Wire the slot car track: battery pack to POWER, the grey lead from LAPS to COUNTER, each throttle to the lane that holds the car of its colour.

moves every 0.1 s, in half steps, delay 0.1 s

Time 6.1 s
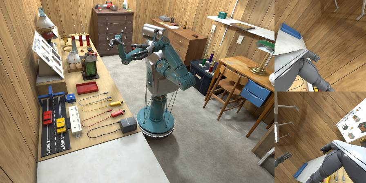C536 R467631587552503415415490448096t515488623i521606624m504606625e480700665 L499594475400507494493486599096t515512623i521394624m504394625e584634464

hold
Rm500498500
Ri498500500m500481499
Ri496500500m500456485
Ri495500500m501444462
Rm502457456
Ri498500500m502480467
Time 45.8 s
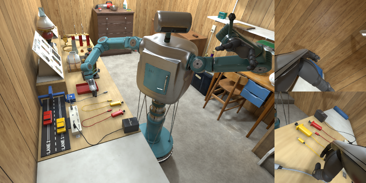C536 R431704510509597520541515410012t518528607i517566608m507544574e440628582 L585553379430507429429486569096t515512623i521394624m504394625e662583440

R532512566512474450500
R533516564514476451500
R532518557513478457500
R527522545511482465500
R520518530508488474500
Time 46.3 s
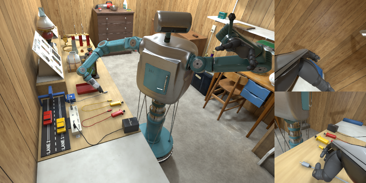C536 R440707526541585534562502422012t518528607i517566608m507544574e440637577 L585553379430507429429486569096t515512623i521394624m504394625e662583440

R511512513
hold
hold
hold
R508510509500498500500
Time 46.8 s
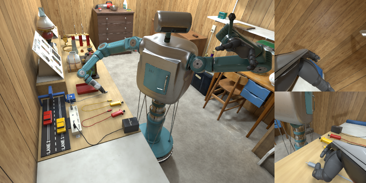C536 R442708528544582537564500423012t518528607i517566608m507544574e441639576 L585553379430507429429486569096t515512623i521394624m504394625e662583440

R520522518
R525532521
R521538519
R515536513500498500500
R508530507
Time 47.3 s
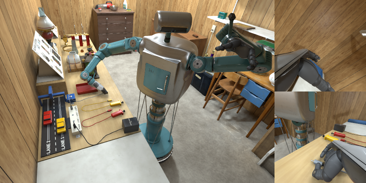C536 R447716532544582537565500424012t518528607i517566608m507544574e442641578 L585553379430507429429486569096t515512623i521394624m504394625e662583440

R502516501
hold
R499502502
Rt500505500i501495500
hold
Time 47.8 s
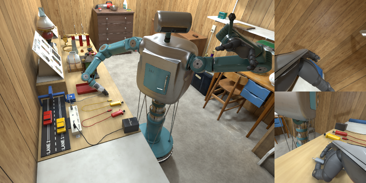C536 R447718532544582537565500424011t518528606i517566608m507544574e443642577 L585553379430507429429486569096t515512623i521394624m504394625e662583440

Ri501495500
Ri500495500
Rt499497500i500495500
Ri500495500
Ri500495500
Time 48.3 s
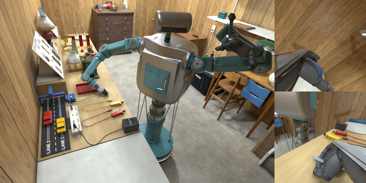C536 R447718532544582538565500424005t518530606i518558608m507544574e443642577 L585553379430507429429486569096t515512623i521394624m504394625e662583440

Ri501495500
Ri501495500
Rt500502499i500498498
Rt501507497i501496496m500500497
Rt501511496i502493494
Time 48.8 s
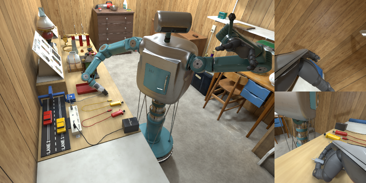C536 R447718533544582538565500424003t518530606i519554607m507544573e443642577 L585553379430507429429486569096t515512623i521394624m504394625e662583440

Rt500507498i501495497m500500497
Rt500504498i501493496m500500497
Rt500505497i500491495m500500497
Rt500503497i501492495m500500497
Rt499500499i500495497m500500497
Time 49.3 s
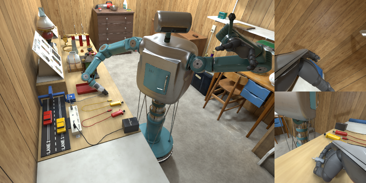C536 R447718533544582538565500424001t518533606i519556608m507544568e443642577 L585553379430507429429486569096t515512623i521394624m504394625e662583440

R498498499501502503500t500502498i501493496m500500497
R493484496498504508500m500500497
R483466493495508518500t500503498m500500497
R467456486491514529500t500503498i502492496
R450454479487518539500m500501498
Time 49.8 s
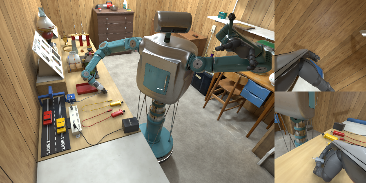C536 R441712530532589531559506420001t518533606i519556608m507544564e442634582 L585553379430507429429486569096t515512623i521394624m504394625e662583440

R438460472485520542500
R434466470484520544500
R432472471486522545500
R430474470486522545500t500504497i501490494
R431478468483520546500i500491494
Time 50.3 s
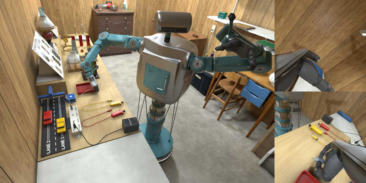C536 R424705523502598517540515410002t518534606i521556609m507545563e441618588 L585553379430507429429486569096t515512623i521394624m504394625e662583440

R431480468485520547500t500505496i500489493
R433482469486522545500t500507496i500488492
R431482468484520544500t501508495i503487491
R433484469484520544500t501510494i503486490
R434486470487520543500t501511493i503484489
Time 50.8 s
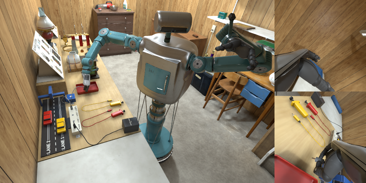C536 R405700514465593508516514402001t518534606i519556608m507545563e441613589 L585553379430507429429486569096t515512623i521394624m504394625e662583440

R437490469487518543500
R435492468485518542500
R434494467485520542500
R429496467486520545500
R436504471488518542500e506578478
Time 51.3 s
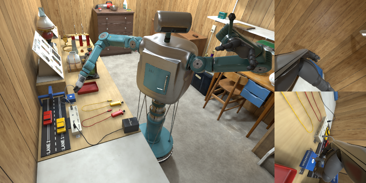C536 R387697505434575505497504400001t518534606i519556608m507545563e441625586 L585553379430507429429486569096t515512623i521394624m504394625e662583440

R448514478491516532500
R467516486494510519500
R486512497
R497506501t501509495i503486491
R499502502t500505497i502489493m500500499
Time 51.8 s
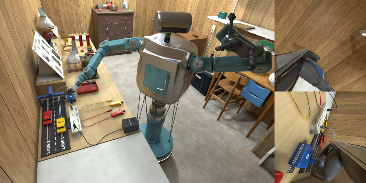C536 R379699502424565507489498401001t518534606i519556608m507545563e443636583 L585553379430507429429486569096t515512623i521394624m504394625e662583440

Rt500502498i502492495
hold
hold
Rm500500501
hold
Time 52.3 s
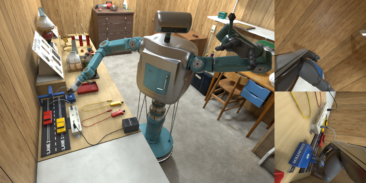C536 R379699502424564507489498401002t519534606i520556608m507545562e443636583 L585553379430507429429486569096t515512623i521394624m504394625e662583440

R500502500501500503500
R503506499500500512500
R505510498499500518500
R507512499500500521500
R506510501500502521500
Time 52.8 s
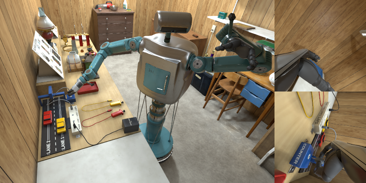C536 R380700502417556507489497401002t519534606i520556608m507545563e445641583 L585553379430507429429486569096t515512623i521394624m504394625e662583440

R504510500499500513500
R500510500
R498508499
R498506499
R500508500
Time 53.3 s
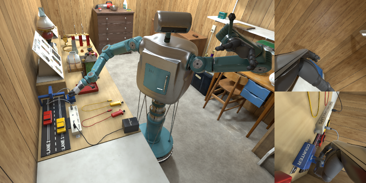C536 R380702502414551507490497401002t519534606i520556608m507545563e448646583 L585553379430507429429486569096t515512623i521394624m504394625e662583440

R500508500
R500506500
Rt500504498i501490494
Rt500506497i501488493
Rt500507496i501487492
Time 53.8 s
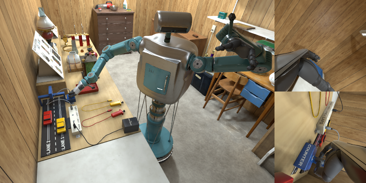C536 R380703502414551507490496401002t518534606i520556608m507545563e448646583 L585553379430507429429486569096t515512623i521394624m504394625e662583440

Rt501509495i501485490
R501504503t502511493i502484488
hold
hold
Ri504484489
